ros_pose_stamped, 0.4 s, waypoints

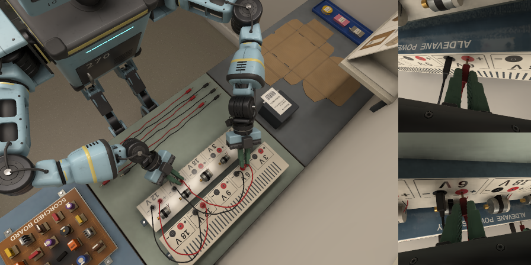R 590 -86 63, 68 29 -67, -39 92 -1, 10. L 705 122 121, 64 -36 -67, 49 87 0, 10. Base. Camera 721 -186 923, -24 30 -92, 66 74 7
right_pose: {position: {x: 0.5900, y: -0.0862, z: 0.0628}, orientation: {x: -0.185, y: 0.895, z: 0.079, w: 0.398}}
right_gripper: {position: 0.0098}
left_pose: {position: {x: 0.7047, y: 0.1219, z: 0.1207}, orientation: {x: 0.233, y: 0.884, z: -0.103, w: 0.392}}
left_gripper: {position: 0.0098}
base: {forward: 0.0000, left: 0.0000, turn_left: 0.000}

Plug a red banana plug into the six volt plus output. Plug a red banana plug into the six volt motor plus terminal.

right_pose: {position: {x: 0.5899, y: -0.0862, z: 0.0404}, orientation: {x: -0.185, y: 0.895, z: 0.079, w: 0.397}}
right_gripper: {position: 0.0000}
left_pose: {position: {x: 0.7045, y: 0.1221, z: 0.0978}, orientation: {x: 0.233, y: 0.884, z: -0.103, w: 0.391}}
left_gripper: {position: 0.0000}
base: {forward: -0.0001, left: 0.0000, turn_left: 0.000}
